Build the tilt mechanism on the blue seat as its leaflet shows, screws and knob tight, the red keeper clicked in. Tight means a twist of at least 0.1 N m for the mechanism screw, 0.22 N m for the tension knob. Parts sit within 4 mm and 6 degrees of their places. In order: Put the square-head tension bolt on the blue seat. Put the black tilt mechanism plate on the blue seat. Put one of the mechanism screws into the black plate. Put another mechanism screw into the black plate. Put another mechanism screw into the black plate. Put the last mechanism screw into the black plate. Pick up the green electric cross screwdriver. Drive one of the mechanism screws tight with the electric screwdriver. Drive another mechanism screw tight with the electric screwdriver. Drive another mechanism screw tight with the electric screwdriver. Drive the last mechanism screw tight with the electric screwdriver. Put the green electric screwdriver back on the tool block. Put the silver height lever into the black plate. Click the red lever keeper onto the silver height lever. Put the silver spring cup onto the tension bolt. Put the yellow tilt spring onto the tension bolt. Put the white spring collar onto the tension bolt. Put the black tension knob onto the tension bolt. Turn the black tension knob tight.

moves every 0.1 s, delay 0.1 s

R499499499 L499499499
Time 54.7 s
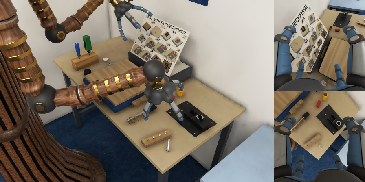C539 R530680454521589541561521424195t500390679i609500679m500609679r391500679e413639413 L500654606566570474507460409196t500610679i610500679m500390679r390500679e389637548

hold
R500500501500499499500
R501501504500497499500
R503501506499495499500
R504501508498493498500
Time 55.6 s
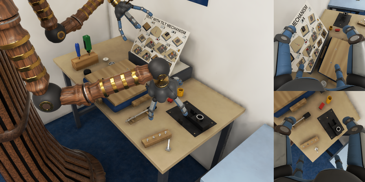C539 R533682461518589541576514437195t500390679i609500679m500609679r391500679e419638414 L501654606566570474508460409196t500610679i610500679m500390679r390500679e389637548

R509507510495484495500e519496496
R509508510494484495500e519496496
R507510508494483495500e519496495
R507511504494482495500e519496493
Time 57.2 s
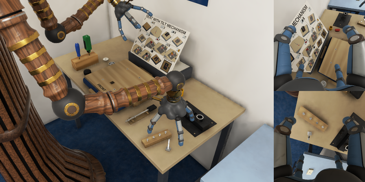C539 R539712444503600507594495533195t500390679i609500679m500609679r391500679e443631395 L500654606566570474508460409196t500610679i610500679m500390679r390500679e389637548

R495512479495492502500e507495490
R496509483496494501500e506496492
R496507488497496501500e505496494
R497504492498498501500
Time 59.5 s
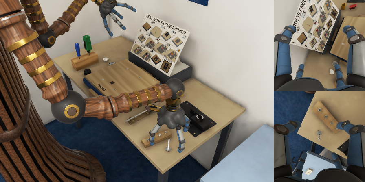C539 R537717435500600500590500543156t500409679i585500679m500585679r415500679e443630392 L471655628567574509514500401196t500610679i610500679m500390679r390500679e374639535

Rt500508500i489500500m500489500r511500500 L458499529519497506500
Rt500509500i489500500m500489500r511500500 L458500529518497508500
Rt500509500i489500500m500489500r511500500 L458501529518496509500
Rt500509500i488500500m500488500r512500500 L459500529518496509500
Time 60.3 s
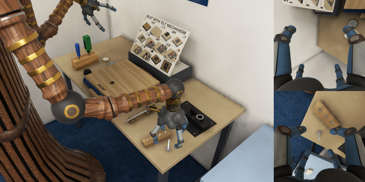C539 R537717435500600500590500543106t500431679i558500679m500558679r442500679e444629392 L433655655544572554513554417196t500610679i610500679m500390679r390500679e366640526

Rt500512500i487500500m500487500r513500500 L459501530512496514500
Rt500513500i487500500m500487500r513500500 L460501530511496514500
Rt500513499i487500499m500487499r513500499 L462500528510496513500
Rt500513499i487500499m500487499r513500499 L469500523507497510500
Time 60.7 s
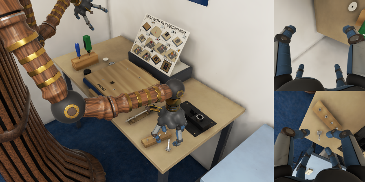C539 R537717435500600500590500543075t500448679i542500679m500542679r458500679e444629392 L415656669526569568504569428196t500610679i610500679m500390679r390500679e366640527

Rt500513500i488500500m500488500r512500500 L477500516504497507500
Rt500511500i495500500m500495500r505500500 L488500508502498504500
Rt500512500i495500500m500495500r505500500
Rt500503499i494500498m500494498r506500498
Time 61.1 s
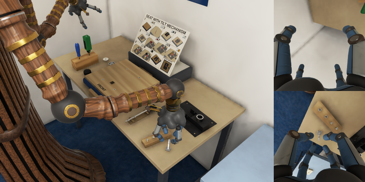C539 R537717435500600500590500543047t500463679i530500679m500530679r470500679e444629392 L406656675518567572499573432196t500610679i610500679m500390679r390500679e367640529

Rt500513493i476500488m500476488r524500488
Rt500504500i499500500m500499500r501500500
Rt500500502i506500503m500506503r494500503
Rt500497504 L498499499
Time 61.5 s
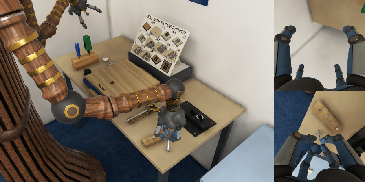C539 R537717435500600500590500543027t500473676i519500675m500519675r481500675e444629392 L406656675517567572500573432196t500610679i610500679m500390679r390500679e367640529

Rt500503498i496500498m500496498r504500498
Rt500516492i477500487m500477487r523500487
Rt500501501i502500501m500502501r498500501
hold
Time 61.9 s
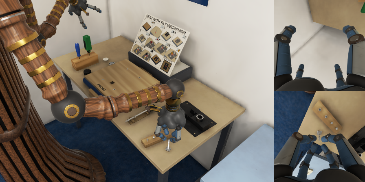C539 R537717435500600500590500543014t500480674i513500672m500513672r487500672e444629392 L406656675518567572500573432196t500610679i610500679m500390679r390500679e367640528

hold
R499508500
R498517499
R499521499
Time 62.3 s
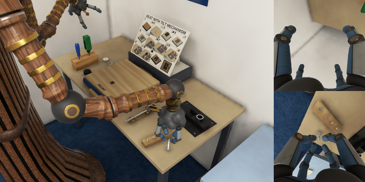C539 R537720435500600499590500543035t500473679i527500679m500527679r473500679e444629392 L406656675518567572500573432196t500610679i610500679m500390679r390500679e367640528

R499520499i501500500m500501500r499500500
R499516500501500500500
R499511499
R499505499
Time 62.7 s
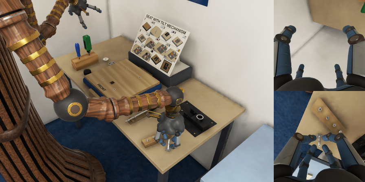C539 R537728435499600500590501543036t500472679i528500679m500528679r472500679e446629393 L406656675518567572500573432196t500610679i610500679m500390679r390500679e367640528

hold
hold
Rt500503500i497500500m500497500r503500500
Rt500506500i495500500m500495500r505500500
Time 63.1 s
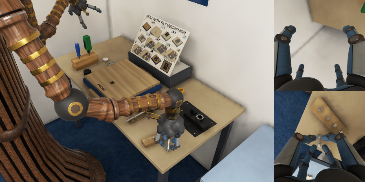C539 R537729435500600500590500543035t500473679i527500679m500527679r473500679e446629394 L406656675518567572500573432196t500610679i610500679m500390679r390500679e367640528

R499500500
Rt500506500i495500500m500495500r505500500
Rt500506500i495500500m500495500r505500500
Rt500506500i495500500m500495500r505500500
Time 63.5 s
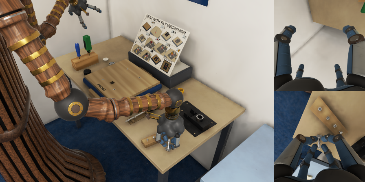C539 R537729435500600500590500543021t500481679i522500679m500522679r479500679e446629394 L406656675518567572500573432196t500610679i610500679m500390679r390500679e367640528

Rt500506500i495500500m500494500r505500500
Rt500506500i494500500m500494500r506500500
Rt500506500i494500500m500494500r506500500
Rt500506499i494500499m500494499r506500499
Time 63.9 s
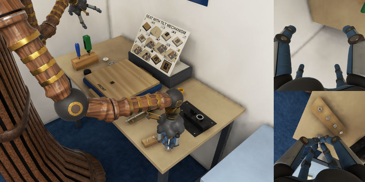C539 R537729435500600500590500543007t500488680i515500679m500515679r485500679e446629394 L406656675518567572500573432196t500610679i610500679m500390679r390500679e367640528

Rt500506499i494500499m500494499r506500499
R499499499t500501499i494500499m500499499r506500499
Ri494500499r501500499
Rt500503498i497500498m500496498r503500498
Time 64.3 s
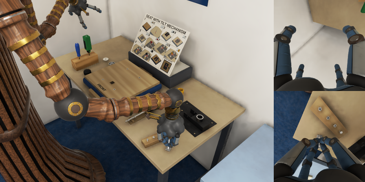C539 R537729435500600500590500543005t500489680i512500680m500514680r488500680e446629394 L406656675518567572500573432196t500610679i610500679m500390679r390500679e367640528

Rt500508497i493500496m500490496r508500496
Rt500511495i489500493m500485493r514500493
Rm500487493r513500493
Rt500509495
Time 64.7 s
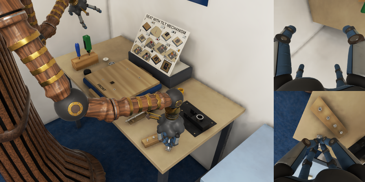C539 R537729435500600500590500543002t500491680i511500679m500513680r489500679e446629394 L406656675518567572500573432196t500610679i610500679m500390679r390500679e367640528

hold
Rm499487493
hold
R499498500
R499489500
R497480502500499500500e498500495
R490479514500496500500
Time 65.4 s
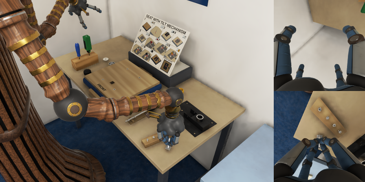C539 R536725436500600500590500544002t500491680i511500679m500513680r489500679e444629393 L406656675518567572500573432196t500610679i610500679m500390679r390500679e367640528

R482483527500493500500t500510494i489500493m499485491r513500492
R475489537500491500500t500511494i487500492m499484490r515500491
R472492541500490500500t500512493i486501491m499482489r516500490 L499499500
R472494543500489500500i486501492m499483490e494504510
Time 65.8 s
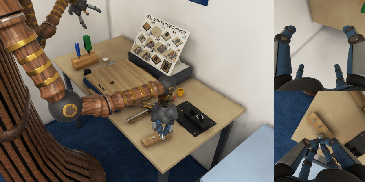C539 R527720450500600500584500555002t500491679i510500679m500513679r489500679e438632397 L406656675517567572500573432196t500610679i610500679m500390679r390500679e367640528

R472494542500488500500
R472494542500488500500
R472494542500488501500
R473493541500488501500
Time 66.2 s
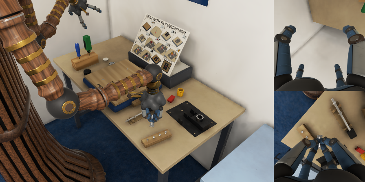C539 R515717469500600500572500569002t500491679i510500679m500513679r489500679e436634402 L406656675517567572500573432196t500610679i610500679m500390679r390500679e367640529

R473493541501488500500e506499509
R472493542501488500500e508498509
R472493541500487500500e511497511
R472493541500487500500e513496513
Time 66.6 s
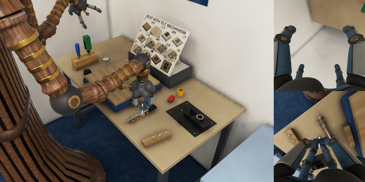C539 R502714488500600499558501582002t500491679i510500679m500513679r489500679e439633406 L406656675517567572500573432196t500610679i610500679m500390679r390500679e367640529

R473494541501487501500e514495514
R473494541501487501500e516494516
R473493541501487500500e517493518
R472493542501488500500e517492521
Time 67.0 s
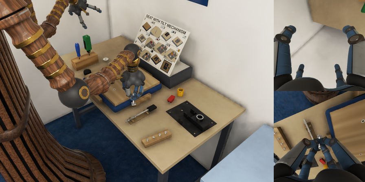C539 R490712507500600499540501591002t500491679i510500679m500513679r489500679e446631414 L406656675517567572500573432196t500610679i610500679m500390679r390500679e367640528

R472493542501488500500
R472493541501488500500
R472493541501488501500m498482489
R473493541501488501500
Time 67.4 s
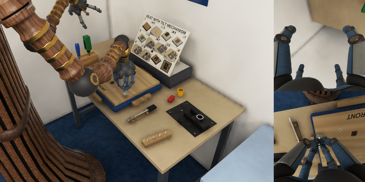C539 R478709526500600499523501597002t500491679i510500679m500513679r489500679e452627426 L406656675517567572500573432196t500610679i610500679m500390679r390500679e367640528

R473493541501488500500
R473493541502489500500e512486535
R473493541502490500500
R473493540501490500500
